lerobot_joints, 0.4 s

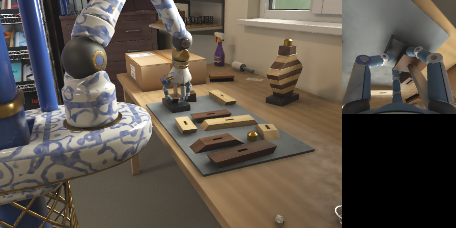R joints -41 36 -10 113 37 30 -87, 418 289 55, -1 24 -97, 5 97 24, 40, tips 0 -22 142, 29 9 145, -31 8 145. Torso joints 492. Base. Camera 28 -791 431, 29 89 -36, 94 -33 -4
{"j1.pos": -40.6, "j2.pos": 36.0, "j3.pos": -9.9, "j4.pos": 112.8, "j5.pos": 37.2, "j6.pos": 29.6, "j7.pos": -86.6, "grip.pos": 28, "thumb_x.pos": 0.0, "thumb_y.pos": -21.5, "thumb_z.pos": 142.2, "index_x.pos": 29.3, "index_y.pos": 8.9, "index_z.pos": 144.8, "middle_x.pos": -31.3, "middle_y.pos": 7.6, "middle_z.pos": 144.7, "t1.pos": 492.0, "forward.pos": 0.0, "left.pos": 0.0, "turn_left.pos": 0.0}

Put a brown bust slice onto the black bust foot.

{"j1.pos": -40.4, "j2.pos": 36.0, "j3.pos": -9.8, "j4.pos": 112.8, "j5.pos": 37.2, "j6.pos": 29.6, "j7.pos": -86.8, "grip.pos": 53, "thumb_x.pos": 0.0, "thumb_y.pos": -44.0, "thumb_z.pos": 147.1, "index_x.pos": 39.7, "index_y.pos": 23.2, "index_z.pos": 146.5, "middle_x.pos": -39.8, "middle_y.pos": 23.9, "middle_z.pos": 146.3, "t1.pos": 492.0, "forward.pos": 0.0, "left.pos": -0.2, "turn_left.pos": 0.0}
